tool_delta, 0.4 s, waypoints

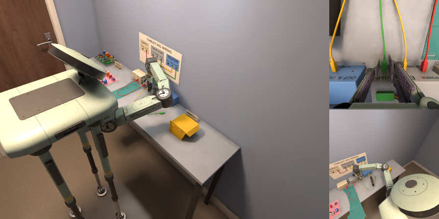R -56 990 1315, 0 100 0, -67 0 74, 23. Base. Camera 1044, 3 67 74, 100 -5 0

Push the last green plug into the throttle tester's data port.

R513450437494481513515 B500500500
